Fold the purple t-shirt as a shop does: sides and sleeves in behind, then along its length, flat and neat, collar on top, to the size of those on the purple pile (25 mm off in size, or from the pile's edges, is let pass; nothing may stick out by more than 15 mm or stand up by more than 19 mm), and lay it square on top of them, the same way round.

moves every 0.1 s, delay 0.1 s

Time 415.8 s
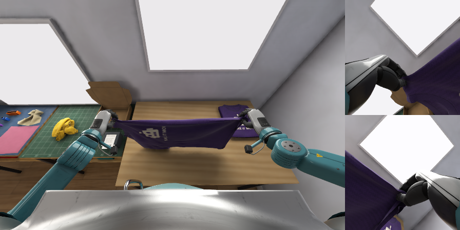C552 R583613331500581559499441581000t516541623i520556626m506556625e634560237 L434613330500581559500559419000t510456622i521446625m505442626e395598221 E500552

R500514485497500500500 L500514484497500500500
R500515486497500500500 L500515486496500500500
R500515486496500500500 L500515487496500500500
R500515486496500500500 L500515487496500500500
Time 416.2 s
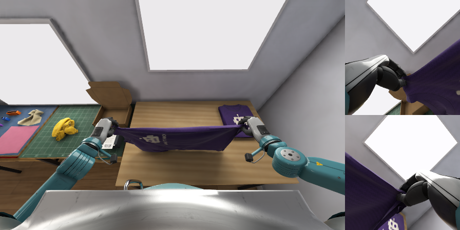C552 R584619324500584555499445584000t516541623i520556626m506555625e634559236 L434619324500584555500555416000t510456622i521446625m505442626e396597215 E500552

R500514486496500500500 L500515486496500500500
R501514486496500500500 L500515486496500500500
R501515487496500500500 L500515486496500500500
R500515487496500500500 L500515486496500500500
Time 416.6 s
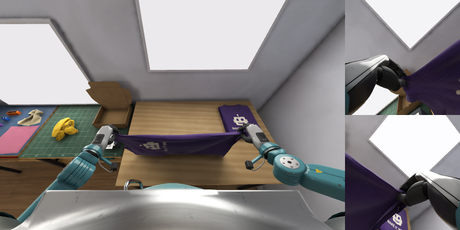C552 R584625318500587550499450587000t516541623i520556626m506555625e634558235 L434626318500587550500550413000t510456622i521446625m505442626e397596210 E500552

R500515486496500500500 L500514487496500500500
R501515486496500500500 L500514487496500500500
R501515487496500500500 L500515486496500500500
R500515487496500500500 L500515486496500500500e500495492
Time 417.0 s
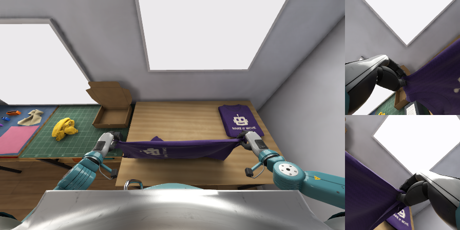C552 R584632312499589545499455589000t516541623i520556626m506555625e634559234 L434632312500589545500545411000t510456622i521446625m505442626e398594206 E500552

R500515487496500500500 L500515487496500500500e500495493
R500514487496500500500 L500514488496500500500e501497493
R500513488496500499500 L500514488496500500500e501497493
R501512489497500499500 L500512489497500500500
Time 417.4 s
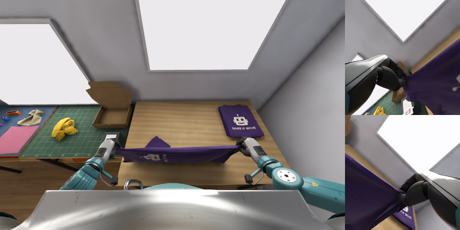C552 R584638307499592540499460592000t516541623i520556626m506555625e633561232 L434638307500592540500540408000t510456622i521446625m505442626e398593202 E500552

R501510491497500500500 L500510491497500500500
R500509492497500500500 L500509492497500500500
R500508494497500500500 L500508494497500500500
R500506495 L500506495
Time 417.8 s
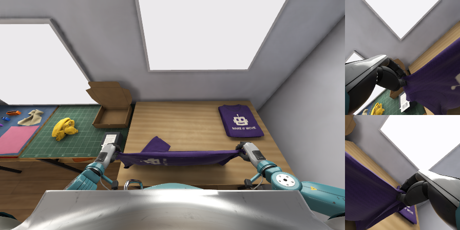C552 R584643303500593536499464593000t516541623i520556626m506555625e633562231 L434643303500593536500536407000t510456622i521446625m505442626e399592200 E500552

R500504496499500500500 L500505496
R500503497 L500503497499500500500
R500502498 L500502498
hold
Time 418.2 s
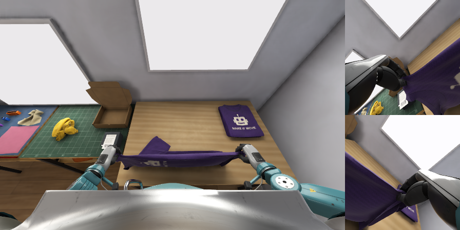C552 R584644301500594535499465594000t516541623i520555625m506555625e632563231 L434645301500594535500535406000t510456622i521446625m505442626e399592199 E500552

hold
hold
R501500500499500500500
hold
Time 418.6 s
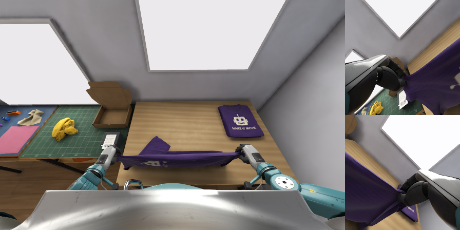C552 R584645301500594534499466594000t516541623i520555625m506555625e632563230 L434645301500594534500534406000t510456622i521446625m505442626e399592199 E500552

hold
hold
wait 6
R500500501
R500501501 L500501501
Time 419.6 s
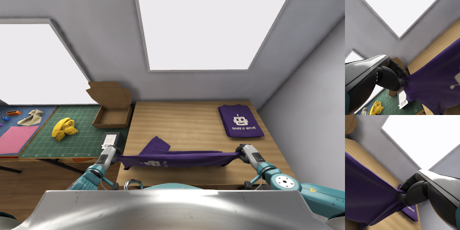C552 R584645301500594534499466594000t516541623i520555625m506555625e633563231 L434645301500594534500534406000t510456622i521446625m505442626e399592199 E500552

R500503503e500502503 L500503503499500500500
R500504504499500500500 L500504505498500500500
R500505506498500500500 L499505506498500500500
R500507507497500500500 L499506508498500500500
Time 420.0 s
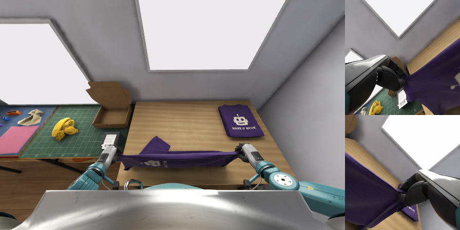C552 R584646303500594533499467594000t516541623i520555625m506555625e632563232 L434646303500594533500533406000t510456622i521446625m505442626e399592201 E500552

R500508509497500500500 L500508509497500499500
R500509511497500500500 L500509510497500500500
R500510513497500500500 L499510512496500500500
R500511513496500500500 L500511513496500500500
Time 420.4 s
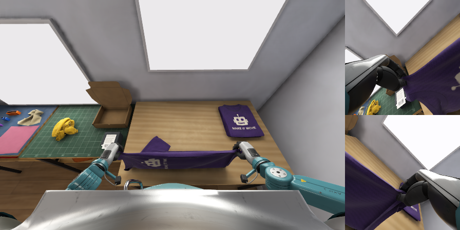C552 R584650307500596529499471596000t516541623i520555625m506555625e631567232 L434650306500596529500529404000t510456622i521446625m505442626e398595206 E500552

R500511513496500500500 L500511514496500500500
R500511513496500500500 L500511513496500500500
R500512513495500500500 L499511513495500500500
R500512513495500500500 L500512513495500500500
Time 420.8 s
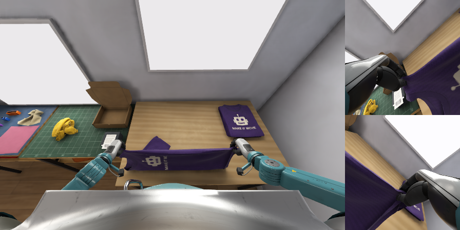C552 R584655312500597523499477597000t516541623i520555625m506555625e629572235 L434655312500597523500523403000t510456622i521446625m505442626e397598214 E500552

R500511514495500500500 L500512514496500500500
R500511513495500500500 L500512513495500499500
R500511513496500500500 L499511513495500499500
R499512513496500500500 L500511514495500500500
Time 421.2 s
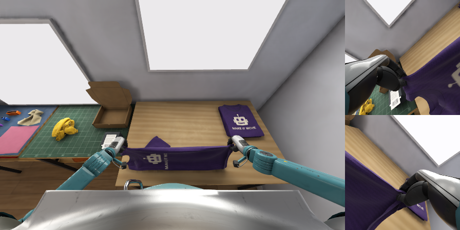C552 R584660317500599516499484599000t516541623i520555625m506555625e626577239 L434660317500599516500516401000t510456622i521446625m505442626e397600222 E500552

R500511514495500500500 L500511514495500500500
R500511514495500500500 L500511514495500500500
R500511514495500499500 L500511514496500500500
R500512513495500499500 L500511513496500500500
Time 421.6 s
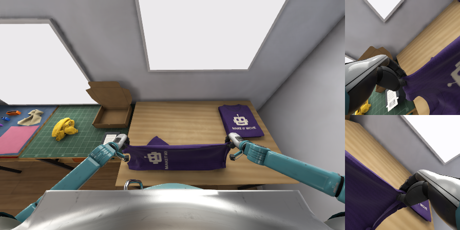C552 R583665323500600509499491600000t516541623i520555625m506555625e624580245 L434665323500600509500509400000t510456622i521446625m505442626e399602231 E500552

R500511514495500500500 L499511513495500500500
R500511513495500500500 L499511514495500500500
R500511514496500500500 L500512514495500500500
R500511514496500500500 L500512514495500500500
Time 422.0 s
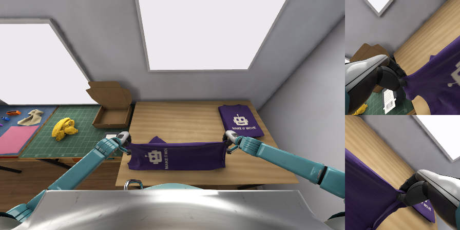C552 R584670328500600502499498600000t516541623i520555625m506555625e620583251 L433670328500600502500502400000t510456622i521446625m505442626e401604239 E500552

R500512513495500500500 L500511513495500500500e504499521
R500511514495500500500 L500511514495500500500
R500511514495500500500 L499511514495500500500
R500512514495500500500 L500511514496500500500
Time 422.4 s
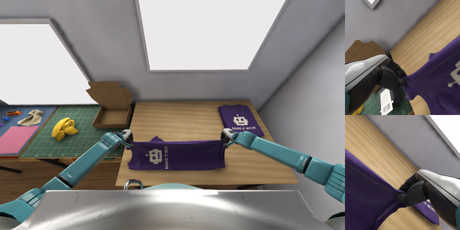C552 R583675334500600495499505600000t516541623i520555625m506555625e616586258 L434675334500600495500495400000t510456622i521446625m505442626e403604248 E500552

R500512514495500500500 L499511514496500500500
R500511513495500499500 L500511514495500499500
R500511513495500499500 L500511514495500500500
R500511514495500500500 L500511514495500500500
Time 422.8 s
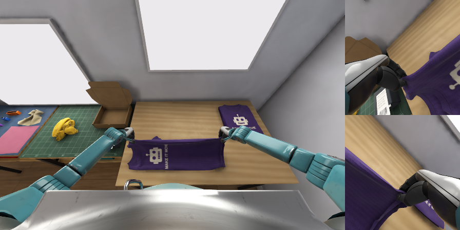C552 R583680339500599487499513599000t516541623i520555625m506555625e610587266 L434680340500599488500488401000t510456622i521446625m505442626e407604256 E500552

R500511513496500500500 L500511513495500500500
R500510512496500500500 L500509512496500500500
R500508510497500500500 L499508510497500500500
R500506509497500500500 L500507508497500500500
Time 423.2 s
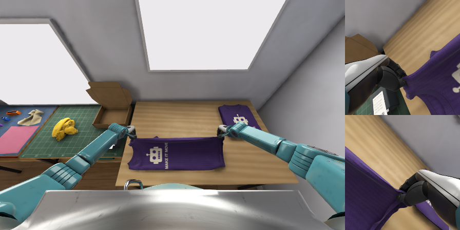C552 R583684344500598481499519598000t516541623i520555625m506555625e603589274 L434684344500598481500481402000t510456622i521446625m505442626e413603265 E500552

R500505507 L500505507
R500504506498500499500 L500504506498500500500
R500503504 L499503503
L500501502
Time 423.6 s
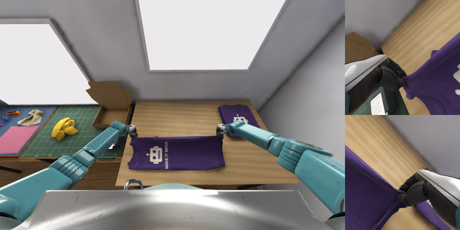C552 R583686347500597477499523597000t516541623i520555625m506555625e597589278 L433686347500597478500478403000t510456622i521446625m505442626e416602271 E500552

R501500501
L500500501
hold
hold
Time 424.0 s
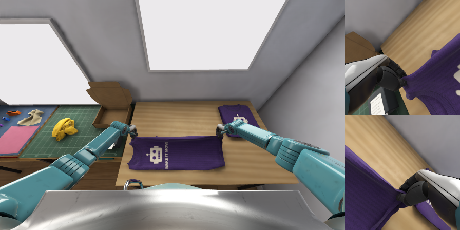C552 R583687348501597477499523597000t516541623i520555625m506555625e596589279 L434687348500598478500478402000t510456622i521446625m505442626e417602272 E500552

hold
R500500500
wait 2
Re503499502
L500499500
Re507502500 Le495506498
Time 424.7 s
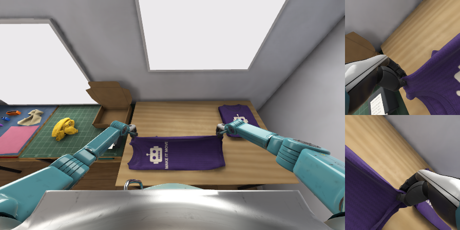C552 R583686348501597478499522597000t516541623i520555625m506555625e596589279 L434686348500598478500478402000t510456622i521446625m505442626e417602272 E500552

Re509504498 Le493508497
Re510505498 Le493510497
Re510505498 Le493510497
R500499500e511506498 Le493511497
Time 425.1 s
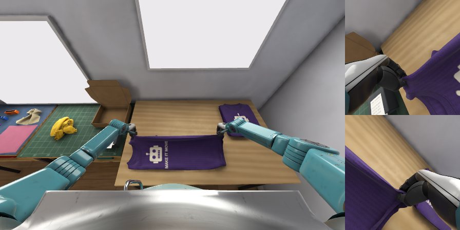C552 R583683347501597478499522597000t516541623i520555625m506555625e600587279 L434683347500598478500478402000t510456622i521446625m505442626e415601270 E500552

Re512507498 Le492513497
Re512508498 Le492513497
Re512509498 Le492514498
Re512509498 Le491515498
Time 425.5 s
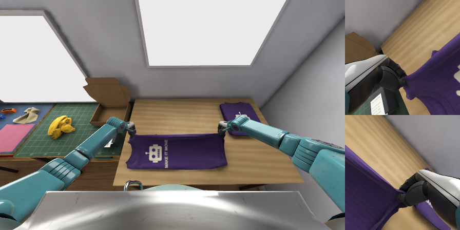C552 R583676347501597478499522597000t516541623i520555625m506555625e604584277 L434676347500598478500478402000t510456622i521446625m505442626e411600268 E500552

R500499500e512510498 Le491516498
Re512510498 L500499500e491517498
Re512511498 Le491517499
Re512511498 Le491518500
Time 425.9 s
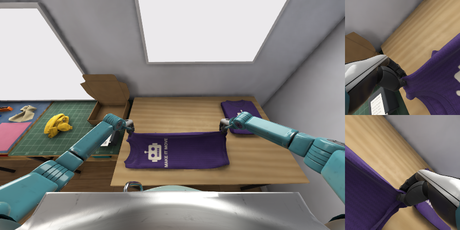C552 R583668346501597478499522597000t516541623i520555625m506555625e609580275 L433668346500598478500478402000t510456622i521446625m505442626e408599266 E500552

Re511511499 Le492518501
Re510511499 Le492518501
Re510511499 Le492517502
Re510512499 Le492517502
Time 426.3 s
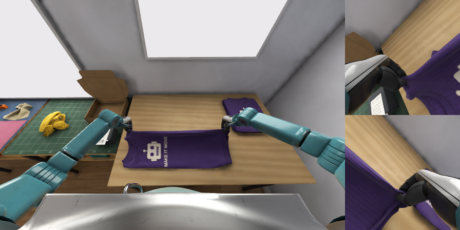C552 R583659344501597478499522597000t516541623i520555625m506555625e614575273 L434659344500598478500478402000t510456622i521446625m505442626e404598265 E500552

Re509512499 Le493518503
Re509512499 Le493518503
Re508512499 Le494518504
Re508512500 Le494517504
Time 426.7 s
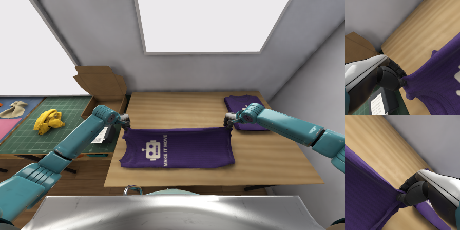C552 R583650342501597478499522597000t516541623i520555625m506555625e618571270 L434650342500598478500478402000t510456622i521446625m505442626e401596264 E500552

Re508512500 Le494517505
Re507512500 Le494517505
Re507512500 Le495517506
Re507512500 Le495516506
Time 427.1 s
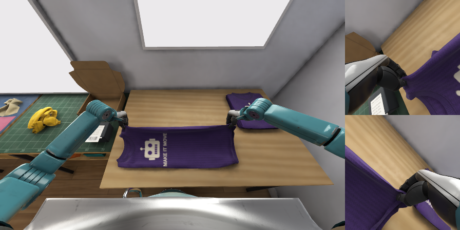C552 R583641340501598478499522598000t516541623i520555625m506555625e621567268 L434641340500598478500478402000t510456622i521446625m505442626e398594263 E500552

Re506512500 Le495516506
Re506512501 Le495516507
Re506513501 Le495517507
Re506513501 Le496517508
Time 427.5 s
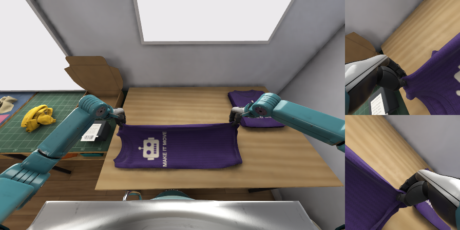C552 R583632337501597478499522597000t516541623i520555625m506555625e624563265 L434632337500598478500478402000t510456622i521446625m505442626e396592263 E500552

Re505513501 Le496516508
R500500500e505512502 L500501500e496516509
Re505511502 Le497515508
R500501500e503510501 Le498513507
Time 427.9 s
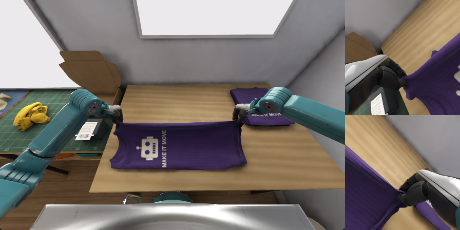C552 R583623334501597478499522597000t516541623i520555625m506555625e626560263 L434623334500598478500478402000t510456622i521446625m505442626e394590263 E500552

Re503509501 Le498510506
Re502507501 Le498508506
Re502506501 Le499507505
Re501505501 Le499506504
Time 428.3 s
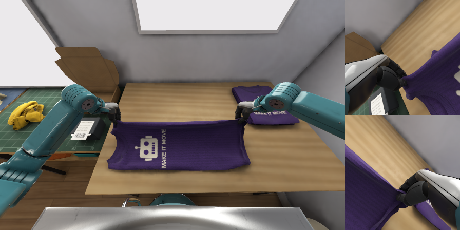C552 R583617332501597478499522597000t516541623i520555625m506555625e628558261 L433617332500598478500478402000t510456622i521446625m505442626e393589263 E500552

R500501500 L500501500
Re501504501 Le500504503
hold
hold
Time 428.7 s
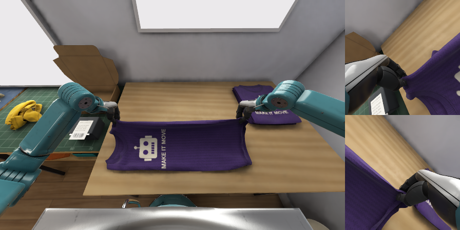C552 R583615331501597478499522597000t516541623i520555625m506555625e628557260 L433615331500598478500478402000t510456622i521446625m505442626e393589264 E500552

hold
hold
hold
hold
hold
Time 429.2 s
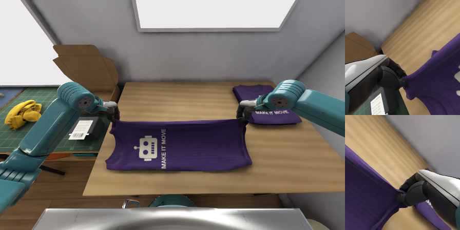C552 R583615331501597477499523597000t516541623i520555625m506555625e628557260 L433615331500598478500478402000t510456622i521446625m505442626e393589264 E500552

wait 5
R500501501499500500500 L500501501499500500500
R500502502 L500502502498500500500
R500505504497500500500 L500505505497500500500
R500507506496500500500 L500506507496500500500
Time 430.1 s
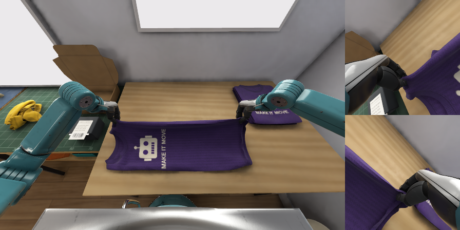C552 R583615332501597476499524597000t516541623i520555625m506555625e628558261 L434616332500597476500476403000t510456622i521446625m505442626e393589264 E500552

R500509509495501500500 L499508510495500500500
R501510510494501500500 L499510511495500500500
R500510511494500500500 L500511511494500500500
R500510511494500500500 L500510511494500500500
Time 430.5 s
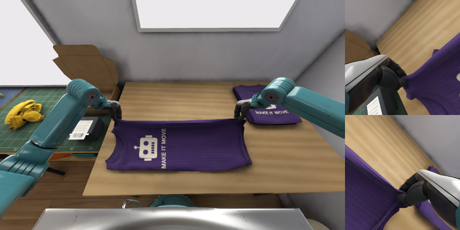C552 R583619335500595468500532595000t516541623i520555625m506555625e625560266 L433619335500595469500469405000t510456622i521446625m505442626e396589268 E500552

R500510511495500500500 L500510512494500500500
R500510511495500500500 L500510512494500500500
R500510511494500500500 L500510511494500500500
R500510511494500500500 L499510511495500500500
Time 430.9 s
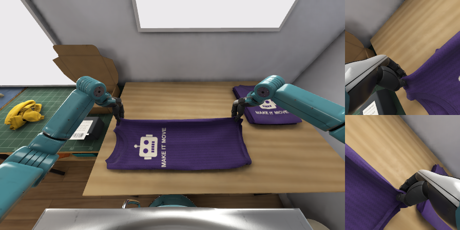C552 R583623339500592461500539592000t516541623i520555625m506555625e620563272 L433623340500592460500460408000t510456622i521446625m505442626e401588274 E500552

R500510511494500500500 L500510512495500500500
R500510511495500500500 L500510512495500500500
R500510511495500500500 L500510512494500500500
R500510511495500499500 L499510512494500500500
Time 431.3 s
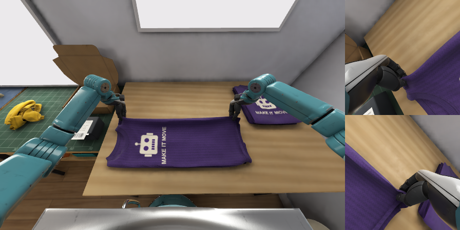C552 R583628344499588453500547588000t516541623i520555625m506555625e614565278 L433628345501588452500452412000t510456622i521446625m505442626e405587280 E500552

R500510512494500499500 L500510512495500501500
R500510511494500500500 L500510511495500501500
R500509510495500500500 L500508510496500500500
R500507508497500499500 L500506509497500500500
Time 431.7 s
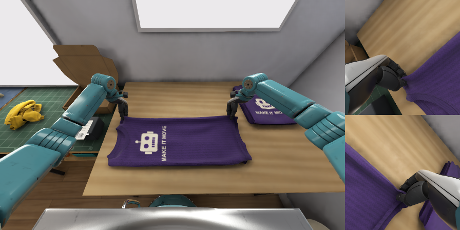C552 R583632348499584445500555584000t516541623i520555625m506555625e606566285 L433632349500584445500445416000t510456622i521446625m505442626e411584286 E500552

R500505505498500499500 L500505506498500500500
R500503503 L500503503498500500500
L500501501
R500500501500499500500
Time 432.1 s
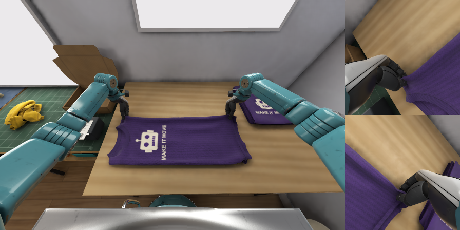C552 R583633350500582443500557582000t516541623i520555625m506555625e601567289 L433633351500582442500442418000t510456622i521446625m505442626e415582289 E500552

hold
hold
hold
hold
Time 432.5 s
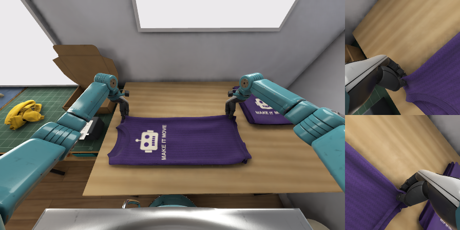C552 R583633350500582443500557582000t516541623i520555625m506555625e601567289 L433633351500582442500442418000t510456622i521446625m505442626e415582290 E500552

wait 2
R501500501 L500501502
R501501503499501500500 L500501503
R500501505 L500501505
R499502506 L500502506
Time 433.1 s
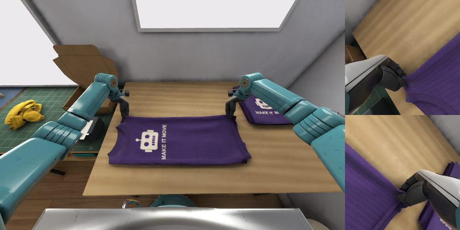C552 R584634351500582442500558582000t516541623i520555625m506555625e600567290 L433634352500582442500442418000t510456622i521446625m505442626e415581290 E500552

R500502507 L500502507499500500500
R500502507499499500500 L500501507
R500502507 L500501507
R500502507 L499502506
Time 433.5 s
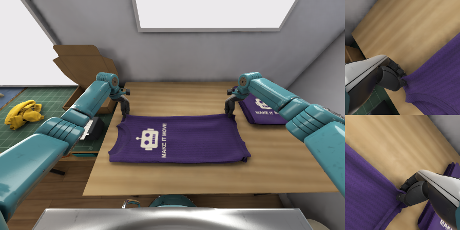C552 R583634353500581442500558581000t516541623i520555625m506555625e596566292 L434634354500581441500441419000t510456622i521446625m505442626e418579293 E500552

R500501506 L500502505
R500501504 L500501504
hold
R500500501
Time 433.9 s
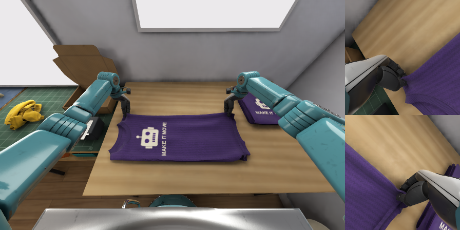C552 R583635356500581441500559581000t516541623i520555625m506555625e592566295 L434635357500581441500441419000t510456622i521446625m505442626e420577295 E500552

hold
hold
L500500500499500500500
hold
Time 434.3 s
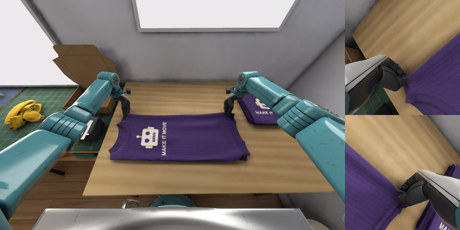C552 R583635356500581441500559581000t516541623i520555625m506555625e591566295 L433635357500581442500442419000t510456622i521446625m505442626e420577295 E500552

L500500501
hold
hold
hold
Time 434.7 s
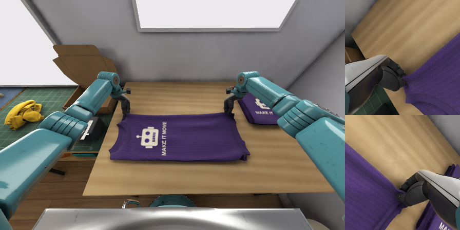C552 R583635356500581441500559581000t516541623i520555625m506555625e591566295 L433635357500581441500441419000t510456622i521446625m505442626e421576295 E500552

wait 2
R500499499t504532482i499476488m499489494 L500499499t509470484i499520490m500513494
R500499498t501517492i500487494m499495497 L500498498t507485494i499510496m500507497
R500499497t500497500i500502499m499504500 L499499497t505505501i500497500m500499499
R500499497t499495501i500502500m500503501 L499499497t505508502i501496501
R500499497t499488501i500508500m500509501 L500499497t506515502i501490501m500494500
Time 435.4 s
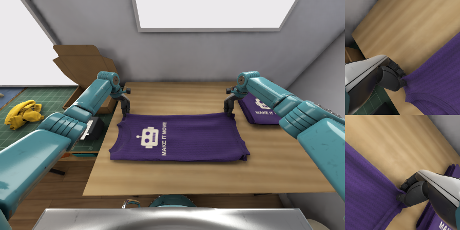C552 R583634355500581441500559581000t516541623i522556625m504556625e593566294 L433634356500581441500441419000t510458623i520445625m504442626e420577295 E500552

R500499498t499492501i500505500m500504500 L500499497t504509501i501495500m499498500
R500499498t500491500i500508500m500507500 L500499498t501509500i500493500m500494500
R500498497t500498500i500502500m500502500 L500499498t499501500i500499500m500498500
R500498497t500494500i500506500m500507500 L501498497t499505500i500494500m500493500
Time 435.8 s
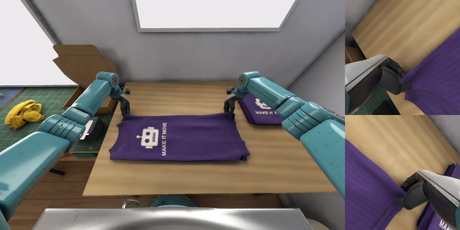C552 R583634354500581441500559581017t515530624i521563625m504563625e594566293 L433634355500581441500441419018t516470624i521437625m504438625e419578294 E500552

R500498497t500498500i500502500m500503500 L501498497t499502500i500498500m500497500
R500498498t500493500i500507500m500507500 L500498497t500507500i500493500m500493500
R500498498t500498500i500502500m500502500 Lt500502500i500498500m500498500
R500499500t500495500i500505500m500504500 L500499500t500505500i500495500m500495500
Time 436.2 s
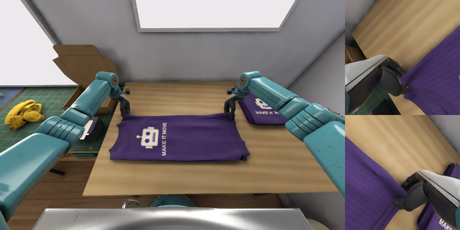C552 R583633353500581441500559581027t515526624i521568625m504568625e596566292 L433633354500581441500441419027t515474624i521432625m504432625e418579293 E500552

R500499502t500498500i500502500 L500499502t500502500i500498500m500498500
R500499504t500496500i500503500m500503500 L500499504t500504500i500496500m500496500
R500499505 L500499505t500502500i500498500m500498500
R500500507t500497500i500502500m500502500 L500499507501500500500t500503500i500498500m500498500
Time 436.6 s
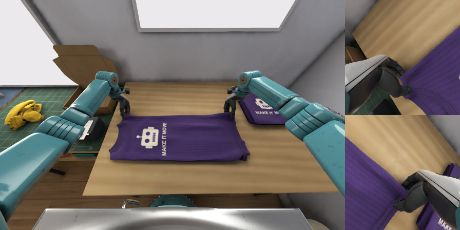C552 R583633354500581441500559581036t515522624i521572625m504572625e596566293 L433633355500581441500441419036t515478624i521428625m504428625e418578293 E500552

R500500508m500502500 L500499508
R500499509501500500500 L500499509501500500500i500499500m500499500
R500499510 L500499510
R500498510502500500500 L500498510502500501500
